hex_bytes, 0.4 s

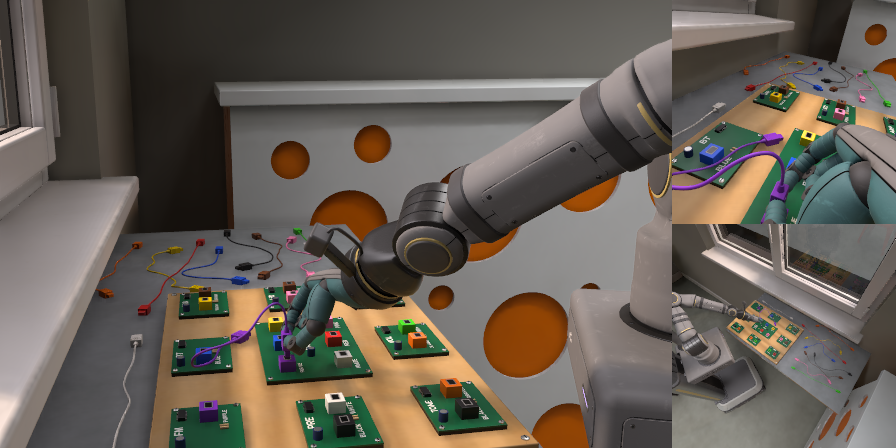R -53 285 713, -58 81 -6, -16 -4 99, 3, tips 14 28 90, 15 49 91, 5 37 53. Base. Camera 1133, 0 22 98, 100 1 0

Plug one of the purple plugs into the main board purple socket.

7F97FE80E800800800FFF800800800800800800800800800800800800
